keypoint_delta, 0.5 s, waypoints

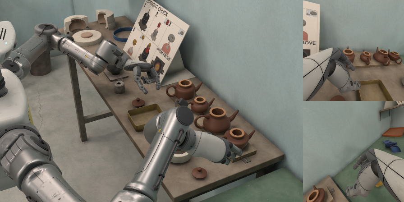R 196 734 835, 45 67 60, 80 -1 -59, 37, tips 13 14 134, 16 87 136, 7 47 80, -11 43 71. L -21 823 1303, 35 71 -61, -88 4 -47, 21, tips 14 -24 134, 16 -77 135, 7 -47 81, -11 -44 71. Base. Camera 1766, -1 56 83, 100 3 0

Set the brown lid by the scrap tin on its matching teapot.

R500500500496500503503499498t499500500i500500500m500500500r500500499 L432524565479506500491507498t500500500i500501500m500500500r500500500
